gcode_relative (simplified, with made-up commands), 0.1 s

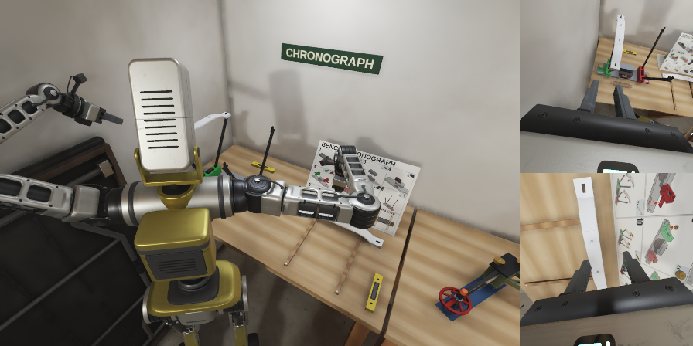R 242 -576 144, 2 -2 -100, 84 -54 3, 58. L 343 231 492, 59 -49 -64, -65 -76 -2, 28. Base. Camera -526 -168 886, 79 -8 -61, -11 -99 -1

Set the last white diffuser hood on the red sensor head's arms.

T1 G91 G1 X-13.6 Y-1.7 Z-13.5 A0.2 B0.3 C-1.9 S58.2
